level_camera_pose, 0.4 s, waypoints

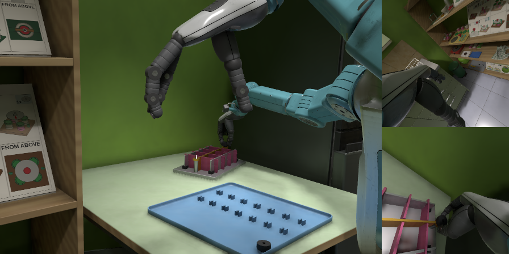R 139 326 1469, 0 100 0, -43 0 90, 10, tips 11 31 124, 19 66 126, 6 45 70. L 15 63 493, 1 100 0, 95 -1 31, 96, tips 15 12 123, 21 -106 124, 4 -106 125. Base. Camera 400, 1 18 98, 100 -3 0
R535581617500600500457500590010t500500500i500500500m500500500 L504516373501600500595499531096t500500500i500500500m500500500 B500500500

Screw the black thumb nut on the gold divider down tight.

R535581617500600500456500590015t505496500i496504500m500500499 L504516373500600500595500531096
